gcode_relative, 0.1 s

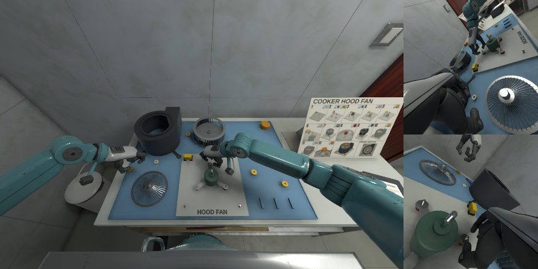R 451 -42 837, 0 0 -100, 54 84 0, 15, tips 17 26 107, 17 67 108, 6 44 68. L 398 274 903, 0 0 -100, -63 78 0, 16, tips 17 -25 107, 17 -69 108, 6 -44 74. Base. Head 0 49. Camera 132 0 1403, 66 0 -75, 0 -100 0

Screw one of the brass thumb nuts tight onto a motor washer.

T1 G91 G1 X0.1 Y-0.1 Z1.3 A0.0 B0.0 C0.0 S15.8
T1 M100 (thumb) 0.3 1.1 -0.9
